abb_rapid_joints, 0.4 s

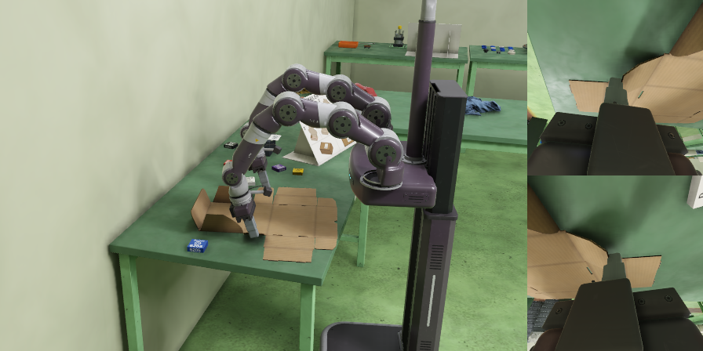R joints 3 58 6 84 4 49 -8, 461 -199 46, -29 7 -95, 2 -100 -8, 0. L joints 3 56 10 83 4 48 -9, 459 201 47, -28 -7 -96, -2 -100 8, 0. Torso joints 730. Base. Camera 238 1926 965, 10 -92 -38, -99 -11 0
T_ROB_R: MoveAbsJ [3.2,58.4,6.4,83.7,4.1,48.5,-7.9], vmax, fine, tool0;
T_ROB_R: g_MoveTo 0.0;
T_ROB_L: MoveAbsJ [3.4,56.1,9.9,82.5,4.1,48.2,-8.5], vmax, fine, tool0;
T_ROB_L: g_MoveTo 0.0;
Set_torso [730.0];
Set_base [0.0,0.0,0.0];

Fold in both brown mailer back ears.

T_ROB_R: MoveAbsJ [3.1,58.2,6.4,83.9,5.2,48.8,-8.8], vmax, fine, tool0;
T_ROB_L: MoveAbsJ [3.5,55.9,10.0,82.7,5.1,48.3,-9.4], vmax, fine, tool0;
Set_base [0.2,-0.1,0.0];
